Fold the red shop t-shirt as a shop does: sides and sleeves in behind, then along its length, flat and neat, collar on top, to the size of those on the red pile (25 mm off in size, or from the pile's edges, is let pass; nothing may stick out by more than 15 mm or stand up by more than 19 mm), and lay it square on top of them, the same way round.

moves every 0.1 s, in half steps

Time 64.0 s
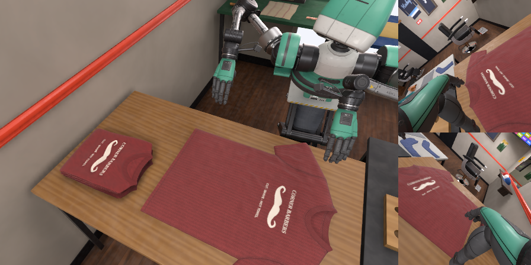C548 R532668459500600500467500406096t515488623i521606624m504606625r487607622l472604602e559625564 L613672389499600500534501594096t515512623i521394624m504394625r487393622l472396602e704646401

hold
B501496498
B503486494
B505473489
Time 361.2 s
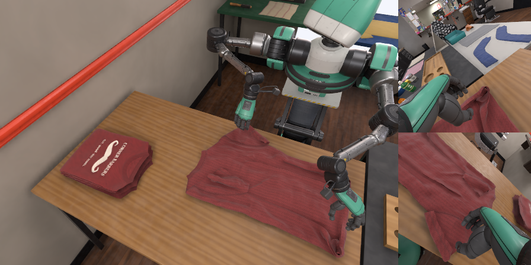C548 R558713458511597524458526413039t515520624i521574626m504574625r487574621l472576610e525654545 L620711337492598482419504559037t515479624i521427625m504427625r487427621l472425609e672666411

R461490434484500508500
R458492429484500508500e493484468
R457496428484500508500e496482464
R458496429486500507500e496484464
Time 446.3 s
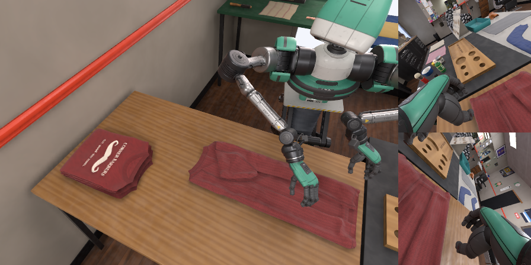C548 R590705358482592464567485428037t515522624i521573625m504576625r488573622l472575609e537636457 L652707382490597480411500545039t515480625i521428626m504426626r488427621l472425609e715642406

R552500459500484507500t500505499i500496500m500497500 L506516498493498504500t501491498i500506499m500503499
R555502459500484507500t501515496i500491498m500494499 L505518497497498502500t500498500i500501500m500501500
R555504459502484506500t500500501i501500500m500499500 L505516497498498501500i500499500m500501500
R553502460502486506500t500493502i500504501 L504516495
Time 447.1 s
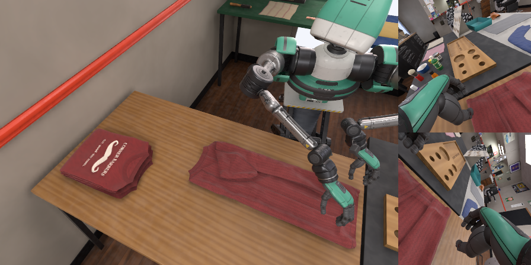C548 R612707342482591463582493443033t515523624i521571625m504571625r488572622l472574609e556642439 L654715380488596476410500544034t515478625i521429625m504428625r488428621l472426609e716646405

R549520470501490504500 L505516497
R546526472501492504500 L505516497
R544532473501492502500e551530476 L505516497
R542534477501492502500e551532479 L505514497e500500500
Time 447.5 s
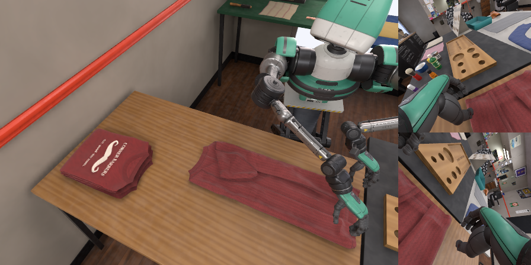C548 R622712335482591463586496449033t515523624i521571625m504571625r488572622l472574609e567649433 L655718379488596476410500544034t515478625i521429625m504428625r488428621l472426609e717647405

R539534479499494503500 L505514497
R536532481499496503500 L505512497
R532532483501496502500 L504512499
R529528486 L503510498
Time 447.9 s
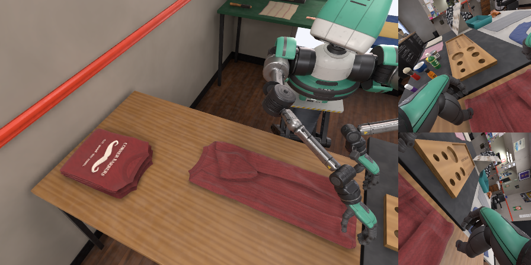C548 R630719331482591463588498452033t515523624i521571625m504571625r488572622l472574609e577657430 L656721378488596477410500544034t515478625i521429625m504428625r488428621l472426609e717648405

R524524489498498501500 L503508498
R514514493498498501500 L502506499
hold
hold
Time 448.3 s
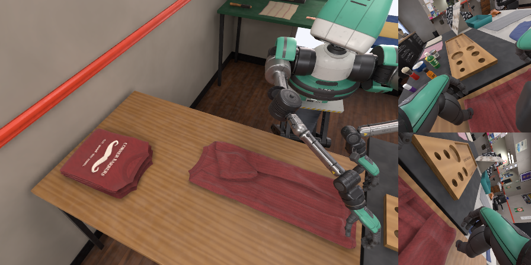C548 R633723329482591463588499453033t515523624i521571625m504571625r488572622l472574609e582661429 L657723378488597477410500544034t515478625i521429625m504428625r488428621l472426609e717649405

hold
L500498500
hold
R499498498 L500498500
hold
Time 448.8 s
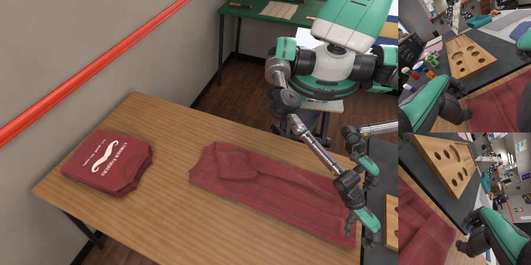C548 R633722329482591463588499453033t515523624i521571625m504571625r488572622l472574609e582661429 L657723378488596477410500544034t515478625i521429625m504428625r488428621l472426609e717649405

hold
L500498500
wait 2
R501502502 L500502500497500499500
R503506501 L502506499497500495500
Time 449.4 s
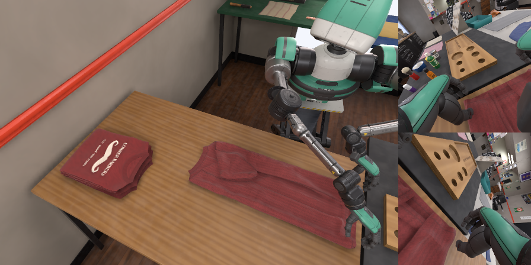C548 R633723329482591463588499453033t515523624i521571625m504571625r488572622l472574609e582661429 L657722378488596476410500544034t515478625i521429625m504428625r488428621l472426609e717649405

R503512498 L502512499497498495500
R503514498 L502512496497498495500
R503514498 L503514498497498495500
R504514499 L502514499497498495500
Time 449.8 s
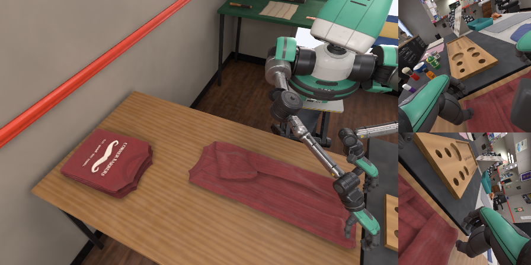C548 R634725329482591463588499453033t515523624i521571625m504571625r488572622l472574609e584663429 L657725377492596474410505543034t515478625i521429625m504428625r488428621l472426609e715650404

R504516499e506522501 L502516499498500497500
R502516499e504524502 L500516500498500497500
R500516500e504520502 L500516500
R500514500e504516502 L500514500
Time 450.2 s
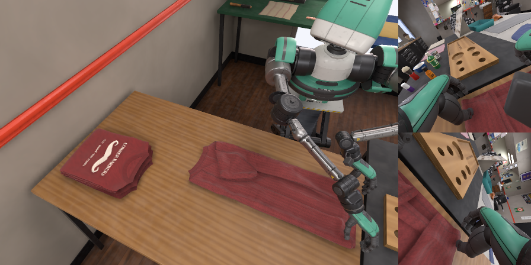C548 R634729328482591463588498453033t515523624i521571625m504571625r488572622l472574609e585667429 L658729377495596472410507542034t515478625i521429625m504428625r488428621l472426609e713652404

R498516501 L501514502
R499516503 L501514502
R500510500 L500512500
R500510500 L500508500
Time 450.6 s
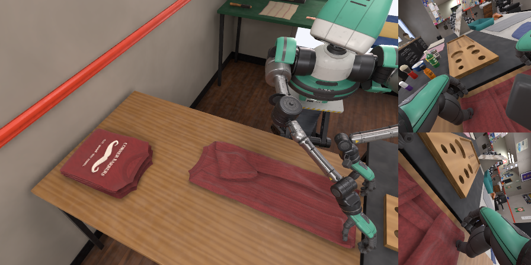C548 R634732329482591462588499453033t515523624i521571625m504571625r488572622l472574609e586669430 L658732377495596472410507542034t515478625i521429625m504428625r488428621l472426609e712653404

L500504500
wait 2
Rt500499500
hold
R501502502 L500502500
